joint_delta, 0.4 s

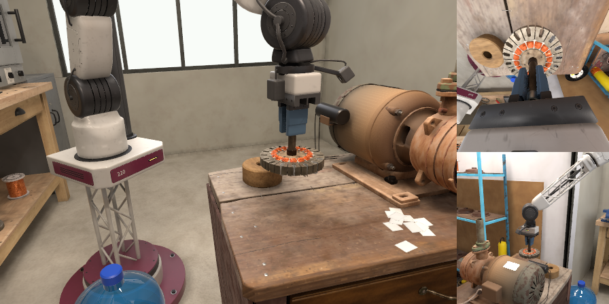R joints 10 17 20 94 0 49 -61, 851 -140 173, 0 0 -100, 78 -62 0, 15. Camera 1056 -683 330, -52 79 -34, 84 54 -4

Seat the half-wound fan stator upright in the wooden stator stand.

R475449515558500478525485
